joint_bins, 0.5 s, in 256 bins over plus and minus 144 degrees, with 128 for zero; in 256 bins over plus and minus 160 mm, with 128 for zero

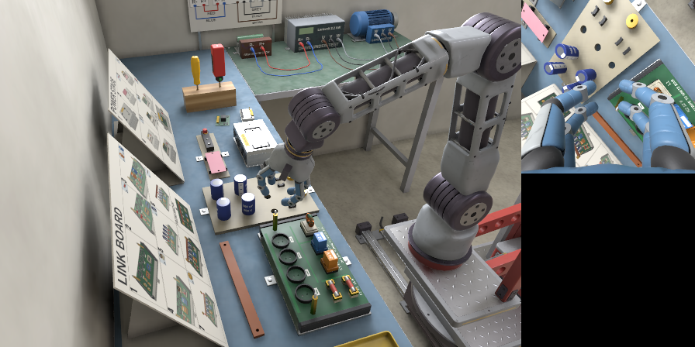R joints -2 5 104 -20 65 -130, 794 -63 117, 14 -30 -94, -74 60 -30, 32, tips 18 -24 147, 18 24 147, -18 24 147, -18 -24 147. Torso joints 148. Base. Camera 1037 591 715, -23 -75 -62, -96 29 0

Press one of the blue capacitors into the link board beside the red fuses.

135 131 125 136 118 154 66 128 128 128 128 128 128 128 128 128 128 128 128 128 128 128 128
